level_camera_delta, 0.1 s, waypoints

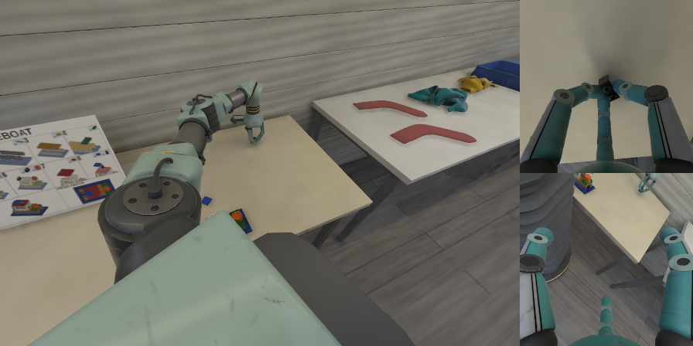R 394 299 21, -58 56 59, 73 2 69, 142, tips 0 -82 147, 71 41 147, -71 41 147. L -31 537 694, 0 100 0, -65 0 76, 9, tips 0 18 146, 6 -8 143, -6 -8 143. Base. Camera 574, 0 75 66, 100 0 0

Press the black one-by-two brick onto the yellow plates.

R501500500500500500500 L501495500500500500491t500477487i492518490m508518491 B500500500
